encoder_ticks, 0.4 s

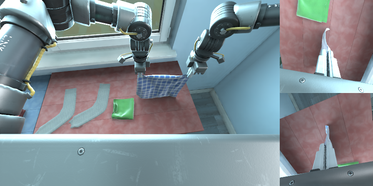R joints 105 35 -119 109 -67 5 72, 498 -268 1055, 0 0 -100, -100 0 0, 3. L joints 101 -2 -111 90 -69 10 92, 498 -2 1055, 1 0 -100, 100 0 1, 3. Torso joints 872. Base. Head 0 61. Camera 116 -1 1550, 48 0 -88, 0 -100 0
3245,2451,694,3293,1286,2106,2863,3,3192,2026,790,3068,1264,2165,3093,3,872,0,0,2048,2048,2746

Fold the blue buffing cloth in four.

3144,2486,685,3425,1309,1950,2947,0,3104,2020,774,3198,1279,2029,3218,0,872,0,0,2048,2048,2746
